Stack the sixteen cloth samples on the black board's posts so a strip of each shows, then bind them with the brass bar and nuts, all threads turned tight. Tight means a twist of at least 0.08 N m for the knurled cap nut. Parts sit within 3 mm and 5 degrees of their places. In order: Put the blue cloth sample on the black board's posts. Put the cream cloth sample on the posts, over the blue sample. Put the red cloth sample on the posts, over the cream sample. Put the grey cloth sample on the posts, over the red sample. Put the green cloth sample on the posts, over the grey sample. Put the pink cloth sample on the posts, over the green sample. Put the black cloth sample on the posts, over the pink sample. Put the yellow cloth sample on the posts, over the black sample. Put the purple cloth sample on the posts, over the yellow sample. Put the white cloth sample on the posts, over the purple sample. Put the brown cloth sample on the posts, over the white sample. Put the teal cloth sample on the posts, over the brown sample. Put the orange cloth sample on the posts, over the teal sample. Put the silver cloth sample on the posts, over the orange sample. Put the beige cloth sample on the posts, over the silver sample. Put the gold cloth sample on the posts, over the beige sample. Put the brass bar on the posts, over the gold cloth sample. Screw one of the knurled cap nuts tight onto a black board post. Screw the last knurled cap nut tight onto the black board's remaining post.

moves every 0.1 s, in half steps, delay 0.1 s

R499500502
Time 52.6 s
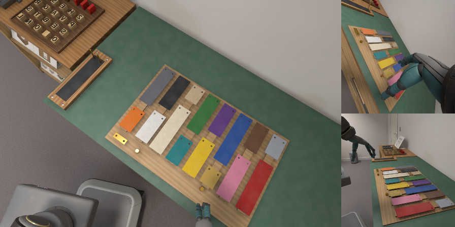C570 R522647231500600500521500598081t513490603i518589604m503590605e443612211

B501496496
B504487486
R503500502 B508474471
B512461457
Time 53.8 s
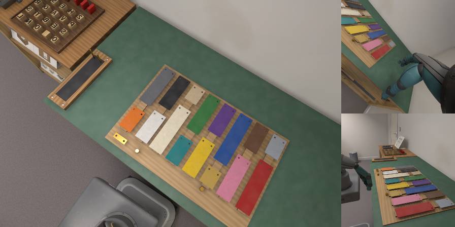C570 R573647185500600500555500584081t513490603i518589604m503590605e489612196

B506482479
hold
hold
hold
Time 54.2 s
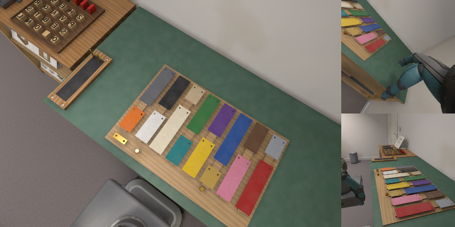C570 R578647177500600500559500581081t513490603i518589604m503590605e497612191

hold
hold
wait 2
R505500508
R517504522503502499500
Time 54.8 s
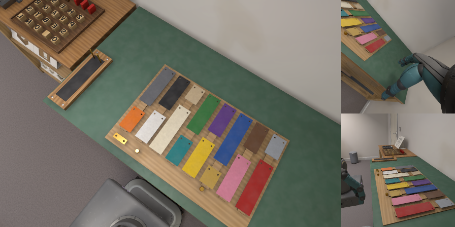C570 R578647177500600500559500581081t513490603i518589604m503590605e497612191

R534510544507506497500
R553516573509510496500
R569520602515516495500
R582526633519520496500e523498538
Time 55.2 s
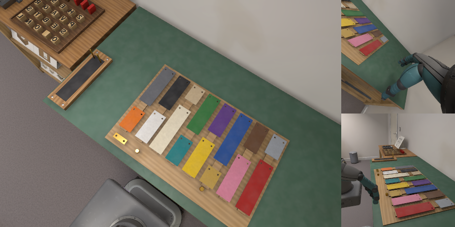C570 R584649186501600504562496578081t513490603i518589604m503590605e498612192

R588530661525526497500e524498548
R586534688530530497500e525496558
R577536710535536501500e520496562
R562540727538540503500e514496568
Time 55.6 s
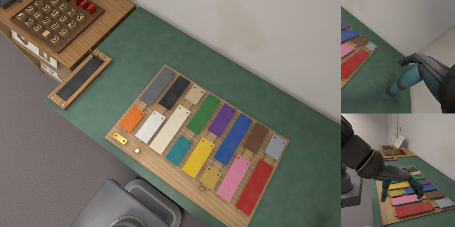C570 R601655219505598522575482564081t513490603i518589604m503590605e504612202

R545544735542546508500e510496572
R523548736545550511500e505496576
R499552728544552516500e497496576
R475556715542554516500e490496576
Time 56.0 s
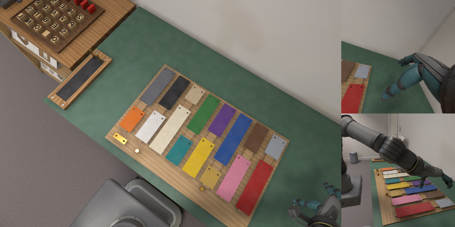C570 R607662256507591541589475539081t513490603i518589604m503590605e506612211

R453560692541556518500e481496576
R436562667536556518500
R423562638533556516500
R415558610528554512500e466498559
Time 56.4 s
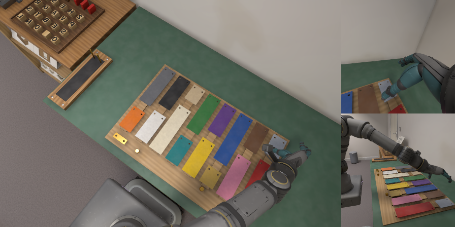C570 R598673292516579560598482498081t513490603i518589604m503590605e502611228

R412554582522550509500e466498552
R412548558517544506500e463498548
R420540538514540504500e467498538
R430532522512534500500e469500530
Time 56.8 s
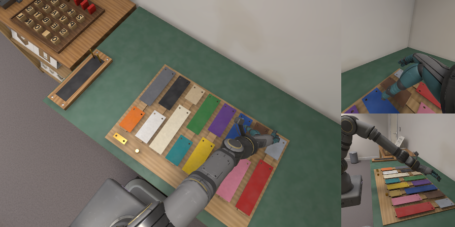C570 R585681304528573563595488471081t513490603i518589604m503590605e498611234

R440524512508528498500e474500524
R456518506506520499500e479500518
R470510503503512499500
hold
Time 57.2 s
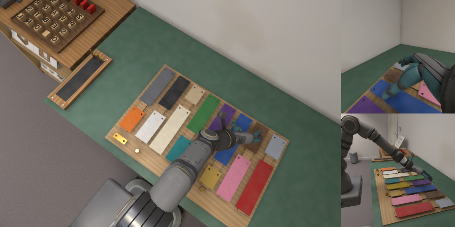C570 R575685306539569561589490455081t513490603i518589604m503590605e492611239

R496502500500502500500
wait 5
R503498499
hold
hold
hold
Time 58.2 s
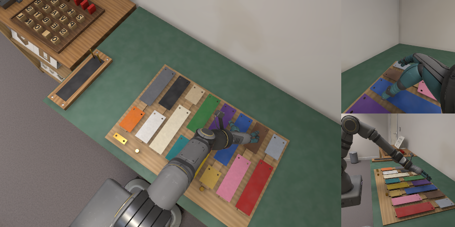C570 R574685306540569561588490454081t513490603i518589604m503590605e492611239

R502536501t500504501i500497501m500496500
R502570501t500509501i500491501m500490500
R502586501t500511501i500489501m500488500
R502574501501500498500t500506500i500495500m500495500
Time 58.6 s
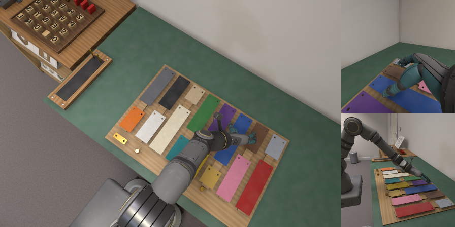C570 R574694306540569560588490454071t513498605i518580606m503581605e495614243

R503560499t500504500i500496500m500496500
R501554498t500507501i500496501m500497500
R501544498t500502500i500499500m500498500
R500532500t500507500i500497500m500498500
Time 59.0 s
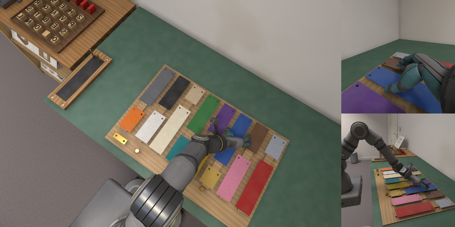C570 R575704306540568561588489454061t513504605i518576606m504577605e499618248

R500522500t501515499i500492500m500496500
R500514500t500499500i500501500m500499500
R501510498t500493500m500501500
Rt498490499i500505499
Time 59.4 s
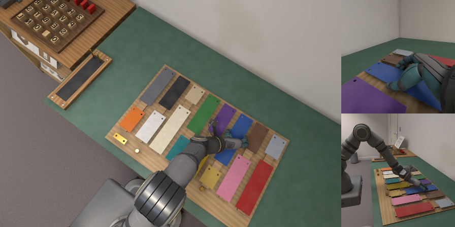C570 R574707306540568561588489454054t514508605i518574606m504576605e500620249

R502502501t499494499m500501500
Rt500498500
hold
Rt500501500
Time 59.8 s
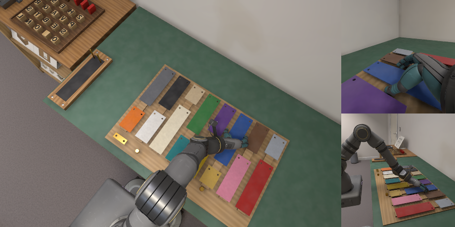C570 R575708306540568561588489454064t513501604i518577605m504577605e500620249

hold
Rt500505500i500493500m500494500
Rt500510500i500488500m500489500
Rt500513500i500487500m500488500
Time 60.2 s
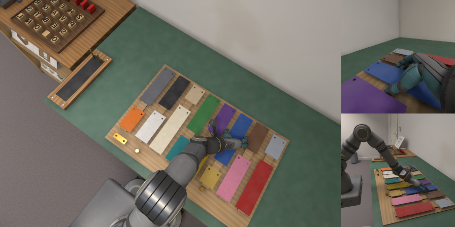C570 R575708306540568561588489454058t513504604i518573605m504574605e500620249

Rt500499500i500495500m500499500
Rt500499500i500496500m500501499
Rt500504500i500499500m500498499
Rt500510500i500497500m500496500
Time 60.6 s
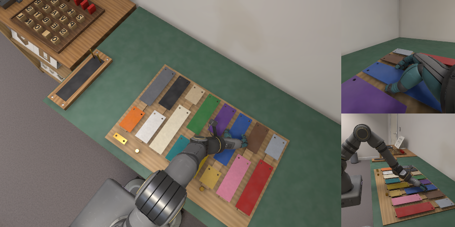C570 R575708306540568561588489454052t513504605i518564605m504573605e500620249

hold
R501486498i500497500m500494500
R501466498m500492499
R501434498
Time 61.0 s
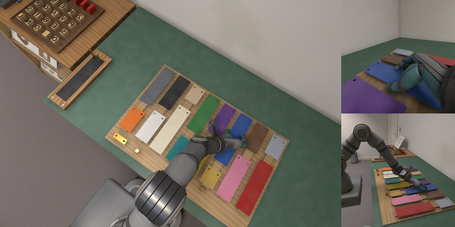C570 R575706306540568561588489454047t513508605i518561605m503574606e500619248

R500402500499502502500
R494378501
R486368503
R467374512497500501500
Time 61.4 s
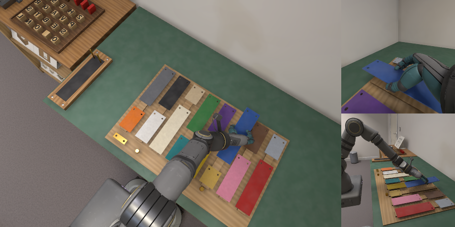C570 R574687306540569560588490453047t513508605i518560605m503573606e492611240

R441388520
R414414529496500502500
R391442536
R379466540
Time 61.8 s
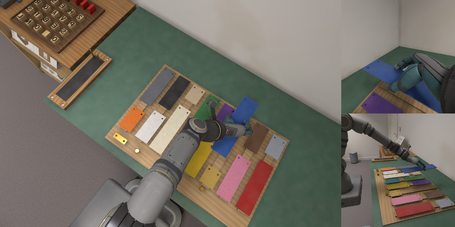C570 R560670310540570559588490453047t513508605i518560605m503573606e483606233

R373480541497500501500
R370486542
R370490542496500502500
R370490542
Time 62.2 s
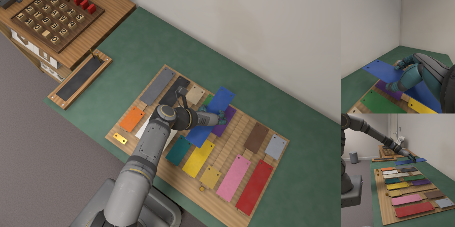C570 R541667317540571559588489453047t513508605i518560605m503573606e479605232

R372490543t498507499
R370490542497502501500
R372488543
R370488542497500501500
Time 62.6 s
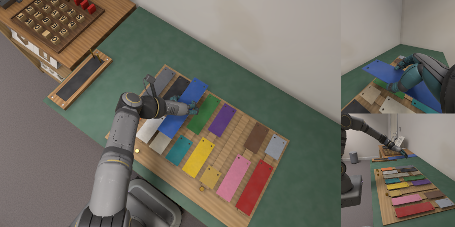C570 R518665324539572557588489453047t512507604i518560605m503573606e476606235

R372488543498500503500
R370488542
R372488543
R372490543497500501500
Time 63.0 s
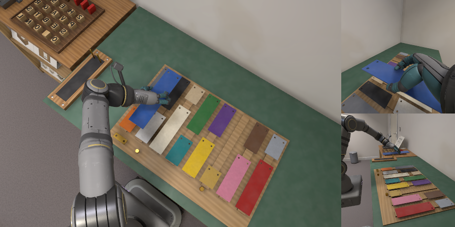C570 R492663333539573556587490453047t512507604i518560605m503573606e472610245

R373490541t501507500m501493499
R374498540497500501500
R375514538
R391544536499500502500
